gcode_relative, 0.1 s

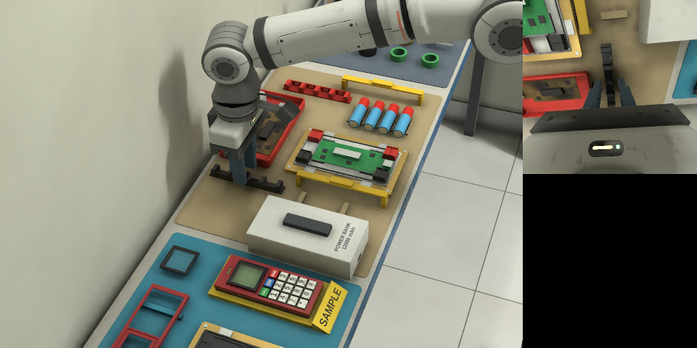R 759 123 30, -1 0 -100, 8 100 0, 29. Camera 387 948 896, 28 -66 -70, -95 -32 -7

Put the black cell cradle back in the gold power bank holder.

G91 G1 X0.0 Y-0.3 Z-2.3
